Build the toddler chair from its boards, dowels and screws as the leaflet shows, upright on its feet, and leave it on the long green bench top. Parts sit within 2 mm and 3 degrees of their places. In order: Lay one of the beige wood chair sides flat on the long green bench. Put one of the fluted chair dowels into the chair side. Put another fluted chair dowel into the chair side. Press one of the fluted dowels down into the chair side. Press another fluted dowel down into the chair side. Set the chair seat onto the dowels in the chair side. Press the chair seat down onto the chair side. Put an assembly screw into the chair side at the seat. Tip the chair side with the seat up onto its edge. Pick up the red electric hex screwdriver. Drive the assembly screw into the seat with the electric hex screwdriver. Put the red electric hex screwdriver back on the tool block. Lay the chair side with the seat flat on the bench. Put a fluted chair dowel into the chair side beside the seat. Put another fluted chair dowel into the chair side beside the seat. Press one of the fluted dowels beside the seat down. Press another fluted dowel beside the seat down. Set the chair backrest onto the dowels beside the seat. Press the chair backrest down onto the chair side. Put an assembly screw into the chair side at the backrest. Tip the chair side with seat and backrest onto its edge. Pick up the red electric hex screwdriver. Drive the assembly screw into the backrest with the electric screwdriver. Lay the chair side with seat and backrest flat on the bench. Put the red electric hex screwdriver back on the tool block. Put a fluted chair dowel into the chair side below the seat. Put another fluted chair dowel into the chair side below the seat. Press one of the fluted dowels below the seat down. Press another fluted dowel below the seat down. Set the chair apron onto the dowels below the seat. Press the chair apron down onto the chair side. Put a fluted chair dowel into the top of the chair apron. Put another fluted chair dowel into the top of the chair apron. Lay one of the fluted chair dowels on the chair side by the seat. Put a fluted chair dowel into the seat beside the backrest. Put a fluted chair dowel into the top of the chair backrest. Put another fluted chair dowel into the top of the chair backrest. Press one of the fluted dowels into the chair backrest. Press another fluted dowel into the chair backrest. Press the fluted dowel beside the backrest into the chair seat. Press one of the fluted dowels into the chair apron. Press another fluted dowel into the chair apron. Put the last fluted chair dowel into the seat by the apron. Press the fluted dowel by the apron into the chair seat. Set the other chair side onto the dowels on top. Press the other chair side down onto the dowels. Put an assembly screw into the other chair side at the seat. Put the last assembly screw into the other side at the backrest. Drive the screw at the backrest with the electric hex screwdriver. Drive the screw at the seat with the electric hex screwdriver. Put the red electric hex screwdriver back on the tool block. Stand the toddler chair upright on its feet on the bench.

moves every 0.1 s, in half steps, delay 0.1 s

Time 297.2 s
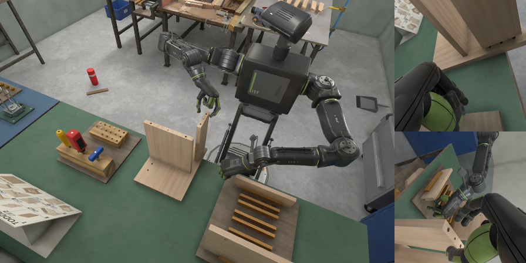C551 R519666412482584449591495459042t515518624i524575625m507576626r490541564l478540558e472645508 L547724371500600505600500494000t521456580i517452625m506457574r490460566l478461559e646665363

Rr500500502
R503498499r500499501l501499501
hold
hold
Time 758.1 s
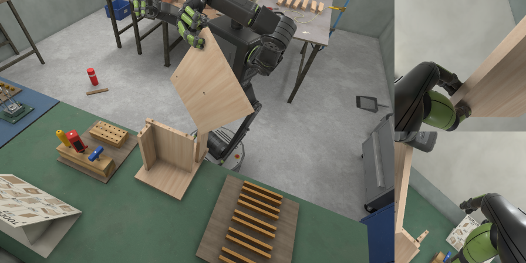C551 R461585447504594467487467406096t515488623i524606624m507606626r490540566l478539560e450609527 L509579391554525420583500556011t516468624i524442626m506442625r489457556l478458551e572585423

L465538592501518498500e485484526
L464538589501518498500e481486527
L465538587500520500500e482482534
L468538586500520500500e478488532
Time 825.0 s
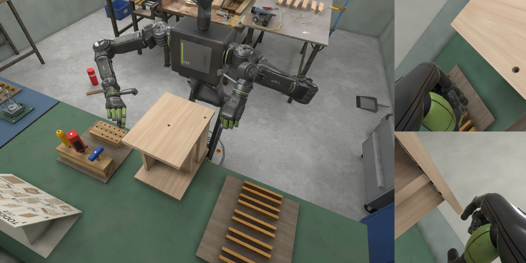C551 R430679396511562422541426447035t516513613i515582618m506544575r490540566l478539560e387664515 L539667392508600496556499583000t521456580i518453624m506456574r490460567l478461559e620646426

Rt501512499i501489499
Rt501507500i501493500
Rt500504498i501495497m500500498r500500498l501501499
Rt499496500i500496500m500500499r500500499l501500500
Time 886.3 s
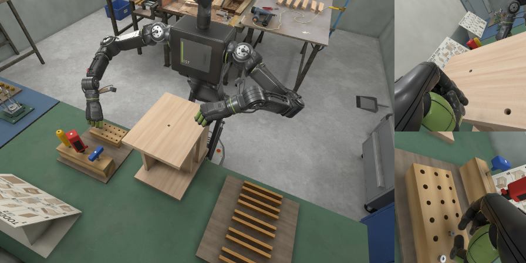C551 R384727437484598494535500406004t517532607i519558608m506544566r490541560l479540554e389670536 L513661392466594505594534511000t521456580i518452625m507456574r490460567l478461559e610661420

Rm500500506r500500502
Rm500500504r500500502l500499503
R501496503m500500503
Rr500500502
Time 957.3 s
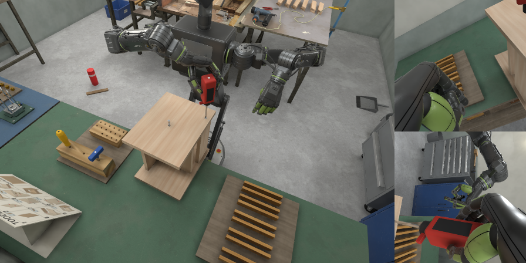C551 R515628403537576447587492549037t515521624i521574625m504573625r487572621l472590609e426620459 L568658406479597508535500594000t521456580i518452625m507456574r490460567l478461559e641634474

R504496517492500503500t503535488i499481496m501489497r501495499l500498501
R505496515492500503500t503536487m501488496l500497501
R507496516492500503500i500481495l500498501
R505496515493500501500r500495499e497486507
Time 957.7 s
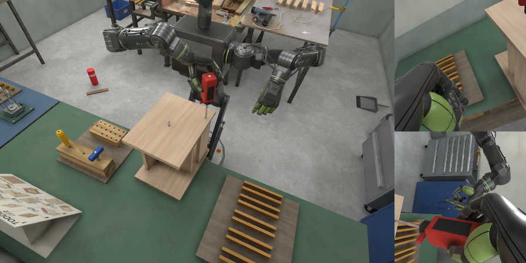C551 R516628405535574443587497549036t516522624i521574625m504572625r488571621l472588610e425619461 L568658406479597508535500594000t521456580i518452625m507456574r490460567l478461559e641634474

R502496512496500500500l500501500
hold
hold
hold
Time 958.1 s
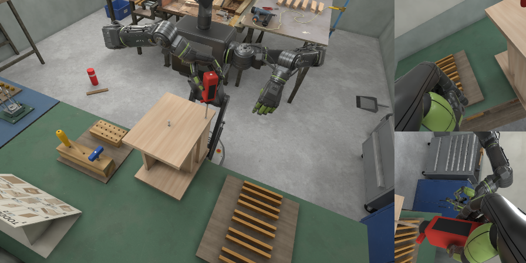C551 R517628407534573441587500549036t516522624i521574625m505573625r488571622l472587610e424617462 L568658406479597508535500594000t521456580i518452625m507456574r490460567l478461559e641634474

hold
R500496504
R500494504
R500494504
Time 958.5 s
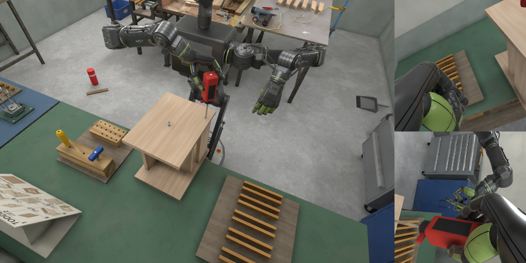C551 R517628407534573441587499549036t516522624i521574625m505573625r488571622l472588610e424617462 L568658406479597508535500594000t521456580i518452625m507456574r490460567l478461559e641634474

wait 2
R500498504
R500500506
R498502506
R499504504
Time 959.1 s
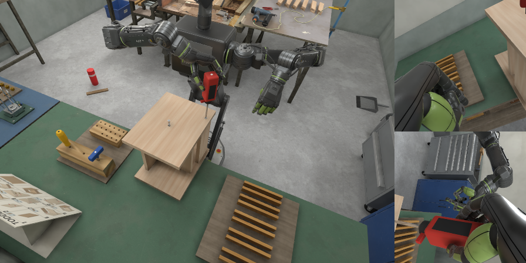C551 R517628407534573440587500549036t516522624i522574625m505573625r488571622l472588610e425617462 L568658406479597508535500594000t521456580i518452625m507456574r490460567l478461559e641634474

hold
hold
R499506504t504541483i499477494m500486496r500494499
R499508504t506549475i499473491m500483494r501492498
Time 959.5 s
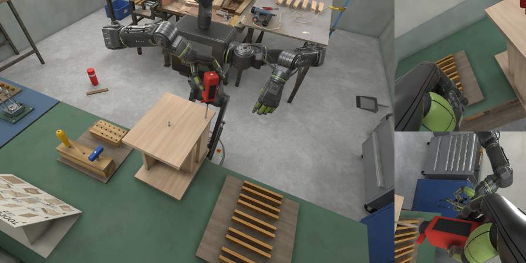C551 R517629407534573440587499549036t515522624i521574625m505573625r488572622l472588610e424617462 L568658407479597508535500594000t521456580i518452625m507456574r490460567l478461559e641634474

R497512501t509551473i499473491
R497514501
Rt511552473
hold
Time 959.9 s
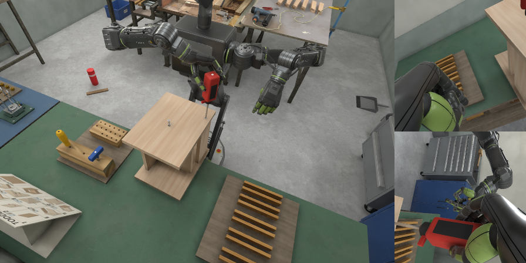C551 R518629407536572441587499550035t510521624i522571624m504572625r488573621l472588610e424618461 L568658407479597508535500594000t521456580i518452625m507456574r490460567l478461559e641634474

R494502498t515553471i498478493m500485496r500492498
R493494495
Rt518554471i498479494
R496494499
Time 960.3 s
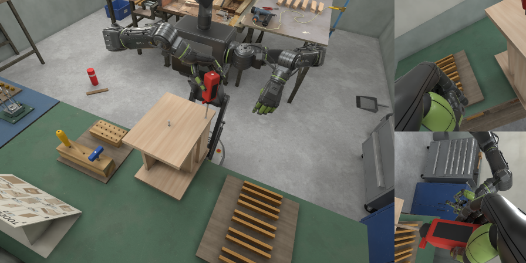C551 R518629408537573442585498552035t508520624i521569624m505571624r488573621l472588610e425619461 L568658407479597508535500594000t521456580i518452625m507456574r490460567l478461559e641634474

R497494503
hold
Rt514553471i499475492r500493499
hold
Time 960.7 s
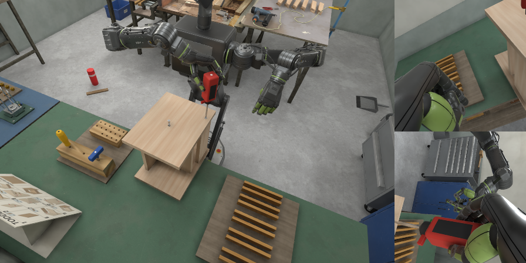C551 R517629407535573441586499551035t513522624i521572625m504572625r488573621l472588610e425618461 L567658406479597508535500594000t521456580i518452625m507456574r490460567l478461559e641634474

hold
Ri499473491m500483495r500492498
hold
R499500504
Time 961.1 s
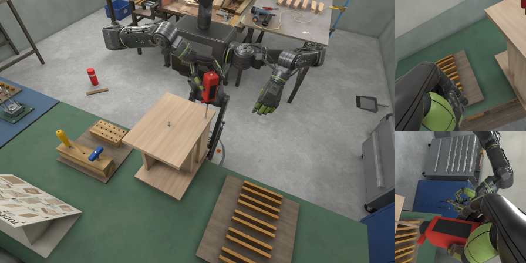C551 R517629407534573441587500550035t514522624i521572625m504572625r488572622l472588610e425617461 L568658406479597508535500594000t521456580i518452625m507456574r490460567l478461559e641634474

R499504504
R499510504
R499514502
R499516502
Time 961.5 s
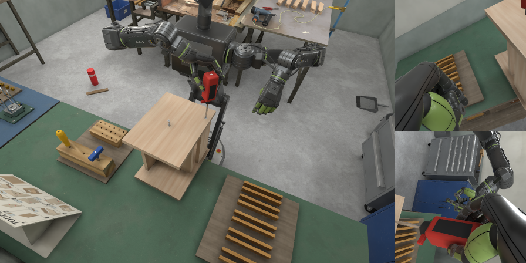C551 R517629407535572440587500550035t514522624i521572625m504572625r488572622l472588610e424618462 L568658407479597508535500594000t521456580i518452625m507456574r490460567l478461559e641634474

R500516500
Rt517553470i499475492m500484495
R495514496
Rt519554470i499477493m500485496r500492498
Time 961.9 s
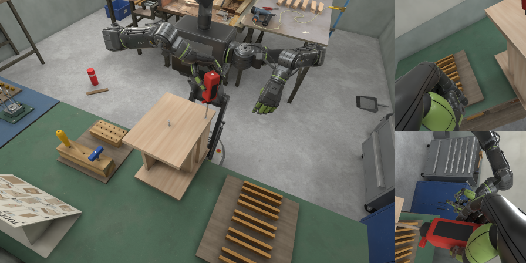C551 R518629408536572441586499551035t510521624i521570624m504572624r488573621l472588610e424619461 L568658407479597508535500594000t521456580i518452625m507456574r490460567l478461559e641634474

R494514498
R495512496
R497502497
R497494497
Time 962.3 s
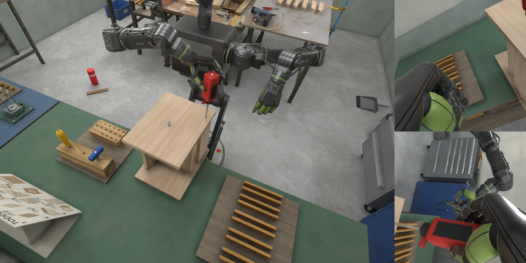C551 R518630408537572441585499552035t510521624i522570624m504572624r488574621l472588610e424619461 L568658407479597508535500594000t521456580i518452625m507456574r490460567l478461559e641634474

R497492497
hold
hold
hold
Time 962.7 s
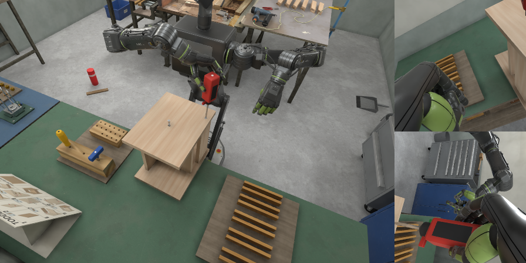C551 R518629407537573442585499553035t511520624i522570624m505572624r488574621l472588610e425619461 L568658406479597508535500594000t521456580i518452625m507456574r490460567l478461559e641634474

hold
hold
R497494501
R496494500
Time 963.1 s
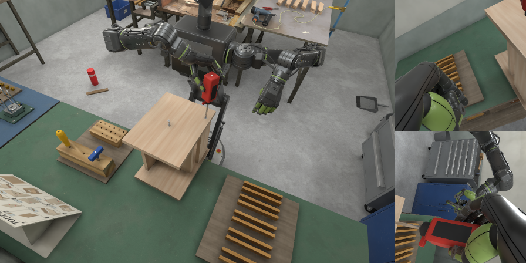C551 R517629407537573442585499553036t512521624i522570624m505572624r487574621l472588610e425619461 L568658406479597508535500594000t521456580i518452625m507456574r490460567l478461559e641634474

hold
hold
R499496504
Rt517554470m499485497r500492499
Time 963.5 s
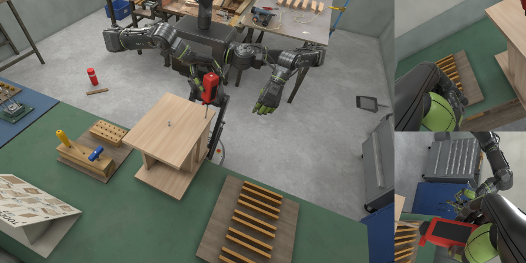C551 R517629407536573442585499552036t512520624i523570624m505572624r487574621l472588610e425619461 L568658406479597508535500594000t521456580i518452625m507456574r490460567l478461559e641634474

R499490504t517548477i497482495m499487498r500493499 L470498488500506500500
R499482504t517541483i497486497m499489499r500494499l500501500 L429498467500514500500
R498466499t517534487i497490498m498491499r500494499e508470507 L403500452500518500500
R496446500t515530490i498491499m498492499r500495499 L399502451499518497500
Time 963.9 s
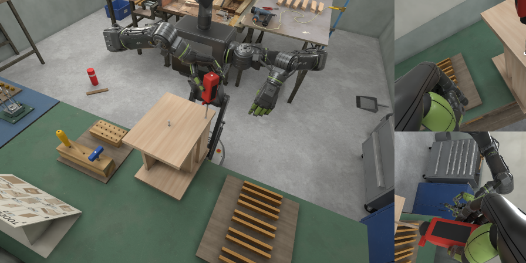C551 R517629407536573442585500553036t513520625i522570624m505573625r487575621l472588610e425619461 L564658404479597508538500593000t521456580i518452625m507456574r490460567l478461559e640635463

R477434499498512499500t498526493i499490498m500490497r500497500l500502499 L401500456498518499500
R448428496498514499500t492523494r500498500 L402496461498518499500
R423454488499514502500t488517496 L400496460498518499500e413534390
R409466474500514500500t492518496i501489498m501490497 L400500453498518499500e414522409
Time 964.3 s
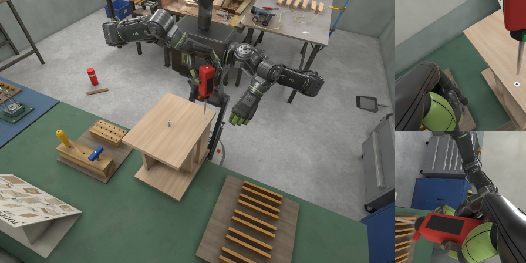C551 R512617405533573440588500548037t525522624i520574626m503575627r487572621l473587610e425613463 L540659392481598512552500586000t521456580i518452625m507456574r490460567l478461559e626645433

R405470468500514500500t494519495i501490498 L430502465498512499500e435516442
R407468469500512500500t496520495i500492498m501491497 L471502486e474508479
R416476477500510500500
R425486483497510501500t497519496
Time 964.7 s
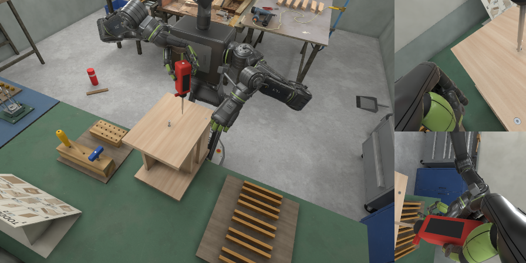C551 R492611398528572437592499539039t523520624i521573625m504575627r487572621l473586610e420612467 L525659384483598513559499580000t521456580i518452625m507456574r490460567l478461559e612648419

R446516489
R474542496500504500500t498519496e478524506 L497496503500502500500
R491542501m500492498e483520504 L496498500
R497518503500500500500t498519496i500493499e493510501
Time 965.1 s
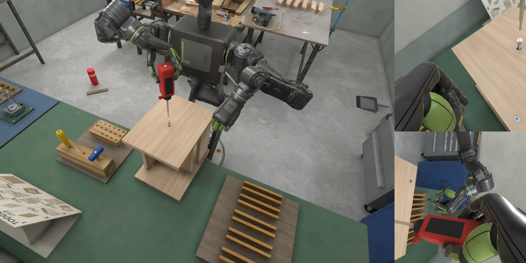C551 R481614395525572435594500535039t524520624i521573625m504575626r487572621l473586610e415615469 L526659385483598513560500580000t521456580i518452625m507456574r490460567l478461559e613648419

hold
hold
hold
hold
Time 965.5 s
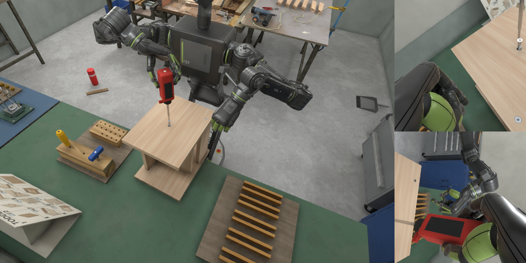C551 R480617394525572435594500535038t525521624i521573625m503575626r487572621l473586610e414616470 L526659385483598513560500580000t521456580i518452625m507456574r490460567l478461559e613648419

hold
R498498506t498518496i500491499
hold
R500498506
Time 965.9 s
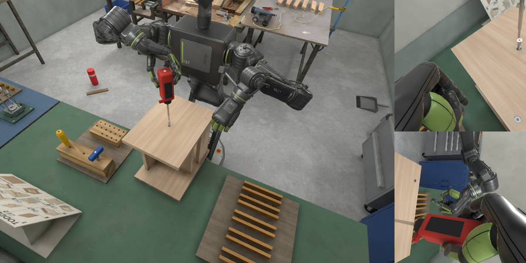C551 R480617394525572435594500535038t525521624i521573625m503575626r487572621l473586610e414616470 L526659385483598513560500580000t521456580i518452625m507456574r490460567l478461559e612648419

hold
hold
R499496502502500501500
R502496501
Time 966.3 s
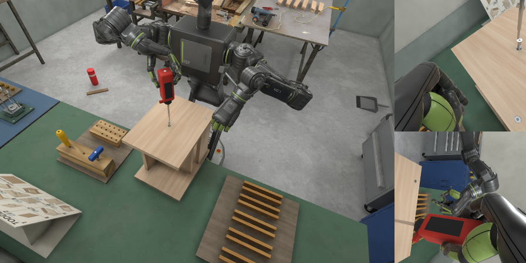C551 R480617395524572435594500535038t526521624i521573626m503575626r487571621l473587610e414616470 L526659385483598513560500580000t521456580i518452625m507456574r490460567l478461559e613648419

R502496501504500501500
R502496501503500503500
R502494501503500503500
R502496501504500501500
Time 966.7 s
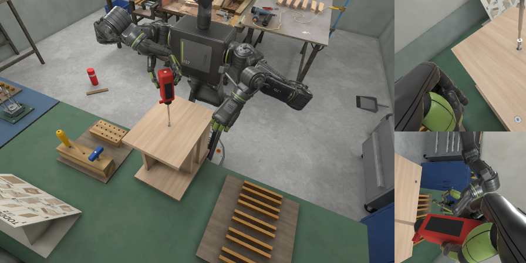C551 R481617394523574437594500535038t526521624i521573626m503575626r487571621l473587610e416615469 L526659385483598513560500580000t521456580i518452625m507456574r490460567l478461559e613648419

hold
Rt498518496i499491498
R499496504
hold
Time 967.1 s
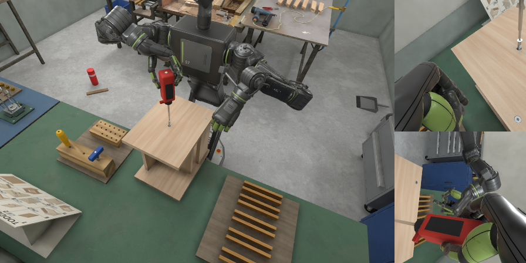C551 R481617393523575438594500535038t526521624i521573626m503574626r487571621l473587610e417615468 L526659385483598513560500580000t521456580i518452625m507456574r490460567l478461559e613648419

hold
hold
R498498506
R496500505
R496500505
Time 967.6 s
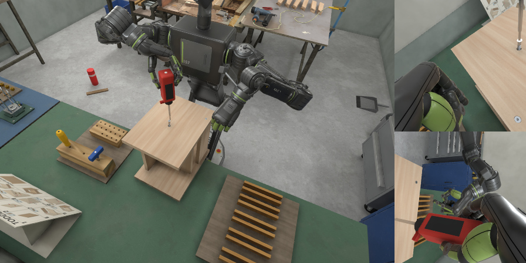C551 R481617393523575438594500535038t527521624i520573626m503574626r487571621l473587610e417615468 L526659385483598513560500580000t521456580i518452625m507456574r490460567l478461559e613648419

R499502504
R499502504
R499502504
R498502506
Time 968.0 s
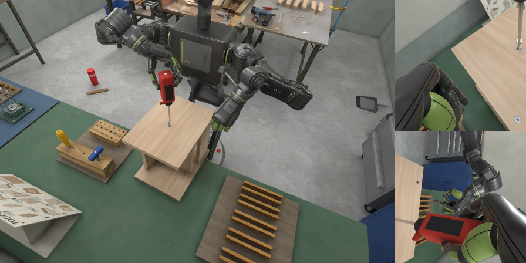C551 R481618393523575438594500535038t527521624i520573626m503574626r487571621l473587610e416615468 L526659385483598513560500580000t521456580i518452625m507456574r490460567l478461559e613648419

R498504506
R499504504
hold
R497504501
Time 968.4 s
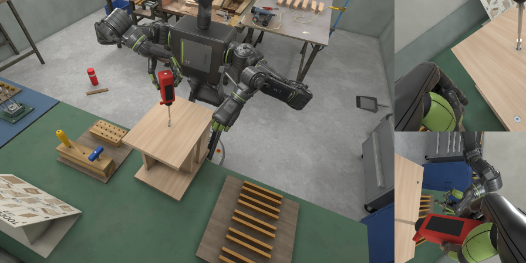C551 R481618394523575438594500535038t527521624i520573626m503574626r487571621l472588610e416616468 L526659385483598513560500580000t521456580i518452625m507456574r490460567l478461559e613648419

hold
hold
hold
hold
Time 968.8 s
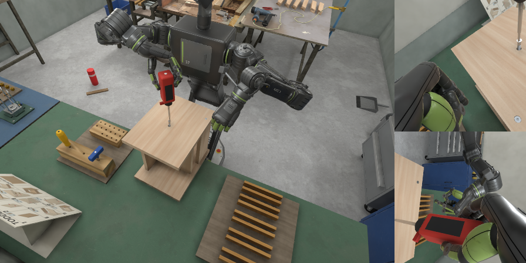C551 R481618394523575438594500535038t526521624i520573626m503574626r487571621l472588610e416616468 L526659385483598513560500580000t521456580i518452625m507456574r490460567l478461559e612648419

hold
hold
hold
hold
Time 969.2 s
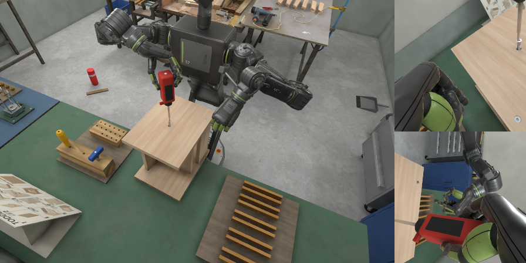C551 R481618394523575438594500535038t526521624i520573626m503574626r487571621l472588610e416616468 L526659385483598513560500580000t521456580i518452625m507456574r490460567l478461559e612648419

hold
R499500504
R499494504
R499492504
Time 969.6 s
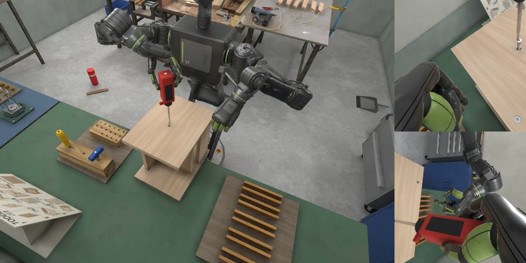C551 R481618394523575438594500535038t526521624i520573626m503574626r487571621l472588610e416616468 L526659385483598513560500580000t521456580i518452625m507456574r490460567l478461559e612648419

R497490503t498518496m501494499r500498500
R498490506
hold
R498494506
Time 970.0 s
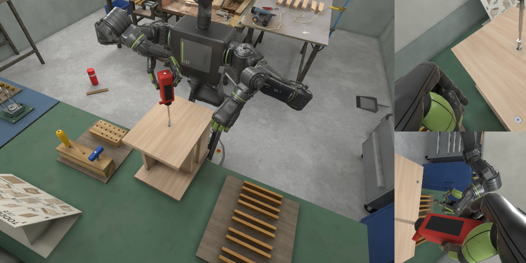C551 R480617393523575438594500535038t527521624i520573626m503574627r487570621l472588610e416615468 L526659385483598513560500580000t521456580i518452625m507456574r490460567l478461559e612648419

hold
hold
hold
R497498501
hold
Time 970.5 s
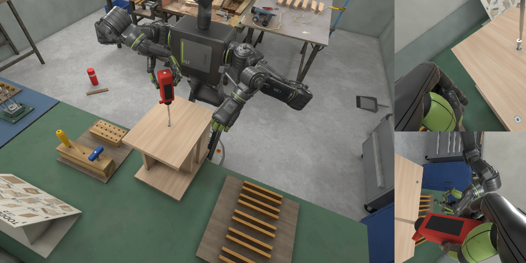C551 R480617393523575438594500535038t528521624i520574626m503574627r487570622l472588610e416615468 L526659385483598513560500580000t521456580i518452625m507456574r490460567l478461559e613648419

R497498501
R497496501
hold
hold
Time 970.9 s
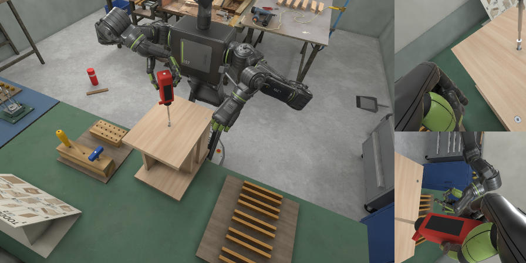C551 R480617393523575438594500535038t528521624i520574626m503574627r487570622l472588610e417615468 L526659385483598513560500580000t521456580i518452625m507456574r490460567l478461559e613648419

Rt496517496i501491498r500497499
hold
hold
R500498506
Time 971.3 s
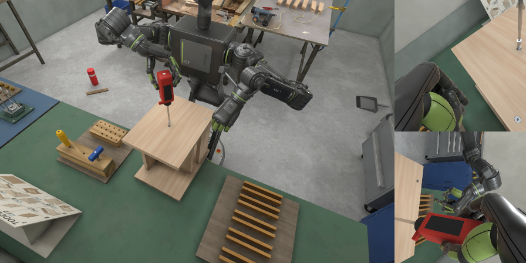C551 R480617393523575438594500535038t528521624i521574625m503574627r487570621l472588610e417615468 L526659385483598513560500580000t521456580i518452625m507456574r490460567l478461559e613648419

R500500506
R499502504
R499502504
hold
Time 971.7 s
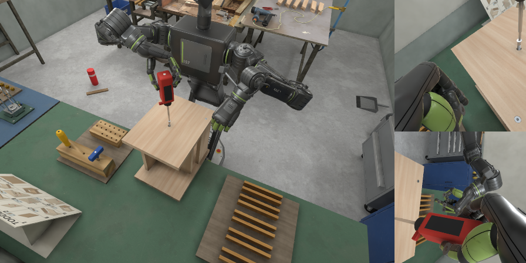C551 R480618393523575438594500535038t528521624i521574625m504574627r487570621l472588610e417616468 L526659385483598513560500580000t521456580i518452625m507456574r490460567l478461559e613648419

R498502506
R499504504
R499504504
hold
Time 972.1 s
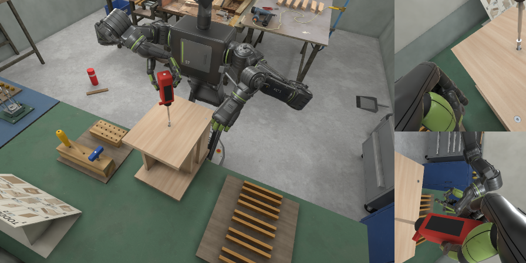C551 R480618393523575438594500535038t527521624i521573625m503574627r487570621l472588610e416616468 L526659385483598513560500580000t521456580i518452625m507456574r490460567l478461559e613648419

hold
hold
hold
hold
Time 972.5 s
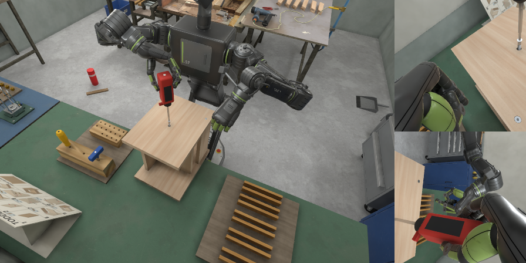C551 R480619393523575438594500535038t526521624i521573625m503574627r487570621l472588610e416616468 L526659385483598513560500580000t521456580i518452625m507456574r490460567l478461559e612648419

R499500504
hold
R499500504t499527492i499488497m500491498l500501500
R499504504t500541483i499480494m500487496r501495499
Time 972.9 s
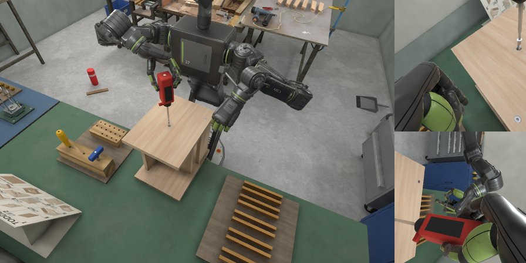C551 R480619393523575438594500535038t525520624i521573625m504574627r487570621l472588610e416617468 L526659385483598513560500580000t521456580i518452625m507456574r490460567l478461559e612648419

R499508504t501546480i499477494m501485496l500499500
R499510504i500476493m501485496r501494498
R499512502
R500514500l500498500
